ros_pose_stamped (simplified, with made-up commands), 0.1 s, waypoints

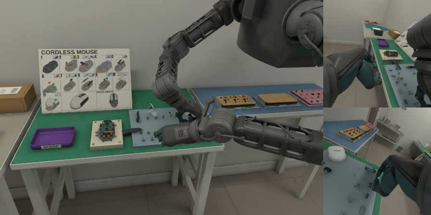R 300 45 67, -7 -14 -99, -100 7 6, 2, tips 18 33 107, 19 56 108, 7 44 66, -10 41 59. L 420 171 113, 1 -70 -71, -100 -4 3, 5, tips 17 -33 106, 18 -61 108, 7 -43 74, -10 -40 66. Base. Camera 585 783 587, -19 -84 -50, -98 19 5
right_pose: {position: {x: 0.3004, y: 0.0454, z: 0.0667}, orientation: {x: 0.682, y: -0.727, z: 0.028, w: 0.072}}
right_gripper: {position: 0.0017}
right_thumb: {thumb_x: 0.0180, thumb_y: 0.0333, thumb_z: 0.1069}
right_index: {index_x: 0.0189, index_y: 0.0562, index_z: 0.1085}
right_middle: {middle_x: 0.0066, middle_y: 0.0437, middle_z: 0.0663}
right_ring: {ring_x: -0.0097, ring_y: 0.0413, ring_z: 0.0591}
left_pose: {position: {x: 0.4199, y: 0.1707, z: 0.1128}, orientation: {x: 0.672, y: -0.635, z: 0.266, w: 0.273}}
left_gripper: {position: 0.0049}
left_thumb: {thumb_x: 0.0173, thumb_y: -0.0325, thumb_z: 0.1063}
left_index: {index_x: 0.0180, index_y: -0.0615, index_z: 0.1079}
left_middle: {middle_x: 0.0067, middle_y: -0.0433, middle_z: 0.0739}
left_ring: {ring_x: -0.0097, ring_y: -0.0404, ring_z: 0.0659}
base: {forward: 0.0000, left: 0.0000, turn_left: 0.000}

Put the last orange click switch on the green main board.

right_pose: {position: {x: 0.3013, y: 0.0454, z: 0.0665}, orientation: {x: 0.682, y: -0.727, z: 0.029, w: 0.072}}
right_gripper: {position: 0.0009}
right_thumb: {thumb_x: 0.0183, thumb_y: 0.0364, thumb_z: 0.1046}
right_index: {index_x: 0.0196, index_y: 0.0519, index_z: 0.1063}
right_middle: {middle_x: 0.0065, middle_y: 0.0437, middle_z: 0.0662}
right_ring: {ring_x: -0.0097, ring_y: 0.0414, ring_z: 0.0590}
left_pose: {position: {x: 0.4209, y: 0.1707, z: 0.1131}, orientation: {x: 0.672, y: -0.635, z: 0.266, w: 0.272}}
left_gripper: {position: 0.0058}
left_thumb: {thumb_x: 0.0172, thumb_y: -0.0329, thumb_z: 0.1069}
left_index: {index_x: 0.0179, index_y: -0.0614, index_z: 0.1078}
left_middle: {middle_x: 0.0066, middle_y: -0.0434, middle_z: 0.0741}
left_ring: {ring_x: -0.0097, ring_y: -0.0404, ring_z: 0.0660}
base: {forward: 0.0742, left: -0.0006, turn_left: 0.002}
